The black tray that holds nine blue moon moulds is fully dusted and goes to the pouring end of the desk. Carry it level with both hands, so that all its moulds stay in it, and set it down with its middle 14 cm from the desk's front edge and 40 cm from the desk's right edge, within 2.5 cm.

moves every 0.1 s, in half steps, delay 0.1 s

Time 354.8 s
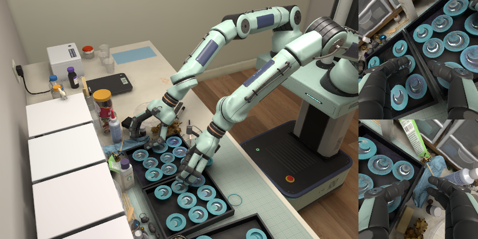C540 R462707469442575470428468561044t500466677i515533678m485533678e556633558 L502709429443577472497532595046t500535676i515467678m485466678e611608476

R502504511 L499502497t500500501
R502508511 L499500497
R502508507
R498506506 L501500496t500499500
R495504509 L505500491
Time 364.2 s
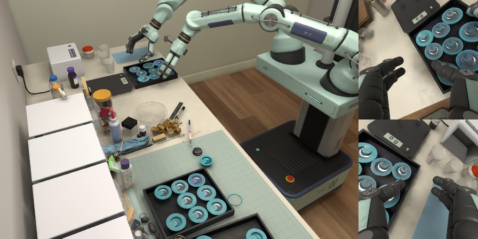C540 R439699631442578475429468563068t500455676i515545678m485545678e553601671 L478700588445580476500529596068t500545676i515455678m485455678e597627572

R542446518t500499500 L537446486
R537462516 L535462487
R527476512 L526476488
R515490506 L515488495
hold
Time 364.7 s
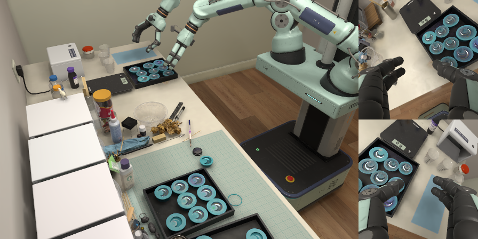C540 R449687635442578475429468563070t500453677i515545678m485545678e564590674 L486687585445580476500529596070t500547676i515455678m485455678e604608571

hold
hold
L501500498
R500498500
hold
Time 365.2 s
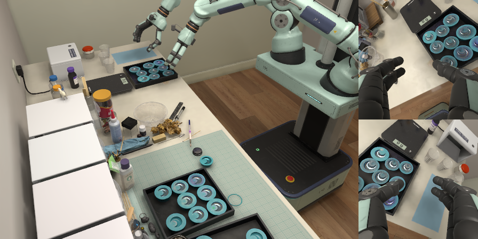C540 R449686635442578475429468563070t500453676i515545678m485545678e565590674 L487687585445580476500529596070t500547676i515455678m485455678e605607571

hold
hold
hold
hold
hold
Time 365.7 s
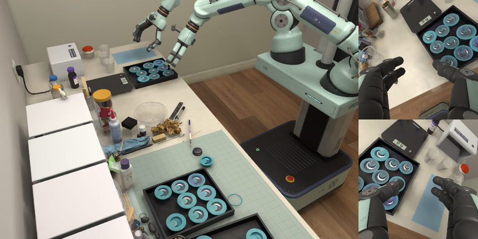C540 R449686635442578475429468563070t500453676i515545678m485545678e565590674 L487687585445580476500529596070t500547676i515455678m485455678e605607571

done
